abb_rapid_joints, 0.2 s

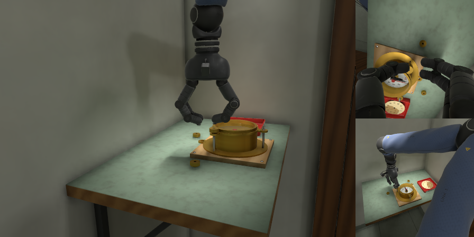R joints 127 12 -110 109 -67 30 128, 649 88 104, 0 0 -100, 52 85 0, 23, tips 0 -23 158, 15 22 160, -15 22 160. Torso joints 449. Base. Camera 41 374 279, 92 -31 -23, -33 -94 -3
MoveAbsJ [126.7,12.1,-110.3,108.6,-66.9,29.9,127.7], vmax, fine, tool0;
g_MoveTo 22.6;
Set_thumb [0.0,-22.9,158.0];
Set_index [15.2,22.1,159.5];
Set_middle [-15.2,22.2,159.8];
Set_torso [449.3];
Set_base [0.0,0.0,0.0];

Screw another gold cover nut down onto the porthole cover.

MoveAbsJ [128.3,10.0,-112.2,108.7,-63.5,30.8,104.4], vmax, fine, tool0;
g_MoveTo 23.5;
Set_thumb [0.0,-23.9,158.4];
Set_index [15.2,21.7,159.3];
Set_middle [-15.2,22.7,160.2];
Set_base [0.0,-0.1,0.0];
